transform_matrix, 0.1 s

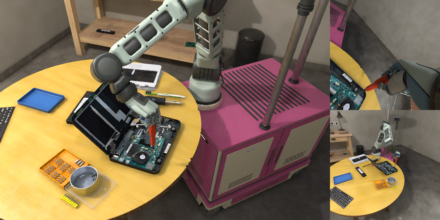R 706 305 942, -2 13 -99, -72 68 10, 2, tips 14 33 104, 16 62 108, 5 33 53, -8 32 49, -18 32 45. Camera 917 862 1523, -32 -68 -66, -91 42 0
matrix: -0.689 -0.725 -0.016 0.706 -0.720 0.681 0.133 0.305 -0.085 0.104 -0.991 0.942; gripper: 0.002; thumb: 0.014 0.033 0.104; index: 0.016 0.062 0.108; middle: 0.005 0.033 0.053; ring: -0.008 0.032 0.049; little: -0.018 0.032 0.045

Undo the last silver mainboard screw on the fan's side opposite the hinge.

matrix: -0.690 -0.724 -0.019 0.706 -0.720 0.682 0.130 0.305 -0.082 0.103 -0.991 0.944; gripper: 0.000; thumb: 0.015 0.045 0.099; index: 0.016 0.050 0.106; middle: 0.005 0.033 0.052; ring: -0.008 0.032 0.050; little: -0.017 0.032 0.045
